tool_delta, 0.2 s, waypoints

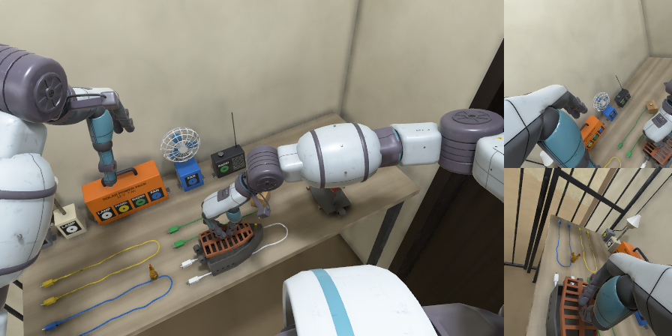R -121 792 516, 0 100 0, -100 0 3, 0, tips 21 46 153, 33 64 154, 8 67 154. L -283 432 470, 0 100 0, 8 0 -100, 119, tips 21 14 152, 30 -130 154, 6 -130 154. Camera 927, -4 73 68, 100 6 0

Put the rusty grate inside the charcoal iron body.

R500500507500500500500t500509497i499495498m500495498 L501500499
